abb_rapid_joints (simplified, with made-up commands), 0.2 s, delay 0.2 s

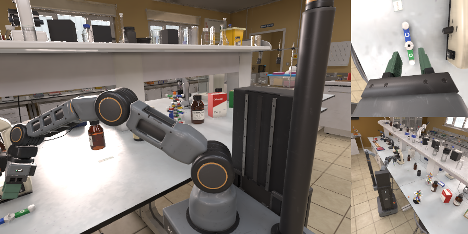R joints 38 50 62 24 53 -61, 602 -346 994, 41 9 -91, 20 -98 0, 40. Torso joints 521. Base. Camera 378 409 1369, -44 -86 -26, -88 47 -5
MoveAbsJ [37.9,50.1,62.0,23.7,53.4,-61.4], v10, fine, tool0;
g_MoveTo 40.3;
Set_torso [521.0];
Set_base [0.0,0.0,0.0];

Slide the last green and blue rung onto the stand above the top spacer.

MoveAbsJ [38.2,51.1,67.3,26.0,48.1,-65.6], v150, fine, tool0;
